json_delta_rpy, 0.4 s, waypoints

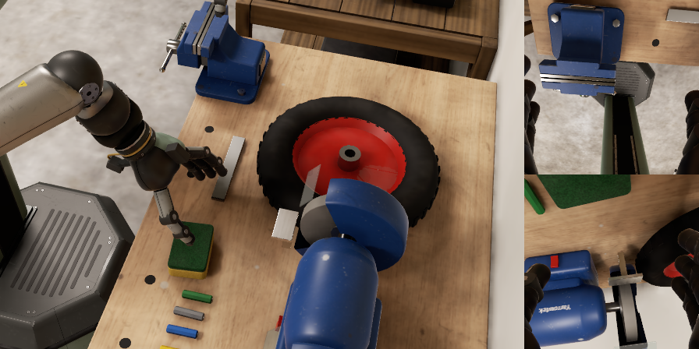R 581 -281 1020, 55 7 -84, -1 100 8, 110, tips 0 -64 145, 23 63 147, 0 63 146, -23 63 147. L 531 111 1157, 0 0 -100, 0 -100 0, 126, tips 0 76 145, 23 -74 147, 0 -74 147, -23 -74 147. Camera 807 -930 1925, -12 62 -77, 97 23 4

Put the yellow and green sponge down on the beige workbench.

{"done": true}
